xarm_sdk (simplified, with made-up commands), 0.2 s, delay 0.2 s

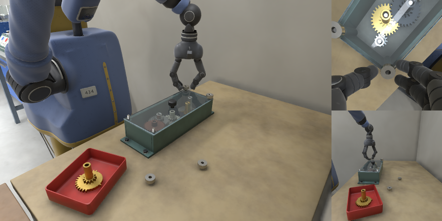R 480 209 925, 0 -1 -100, -81 -59 0, 30, tips 0 -27 177, 15 26 179, -15 26 178. Base. Camera 1000 -501 1283, -58 65 -48, 74 67 0
arm.set_servo_cartesian([480.2, 208.5, 925.5, 179.8, -0.6, -53.7])
arm.set_gripper_position(169)
arm.move_thumb(0.0, -27.0, 177.0)
arm.move_index(15.2, 25.8, 178.7)
arm.move_middle(-15.2, 25.8, 178.3)
base.move(0.0, 0.0, 0.0)

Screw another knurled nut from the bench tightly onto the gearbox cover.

arm.set_servo_cartesian([478.7, 209.3, 925.7, 179.8, -0.3, -6.1])
arm.move_thumb(0.0, -27.8, 176.9)
arm.move_index(15.2, 25.9, 178.7)
arm.move_middle(-15.2, 25.1, 178.3)
base.move(0.1, -0.1, 0.0)
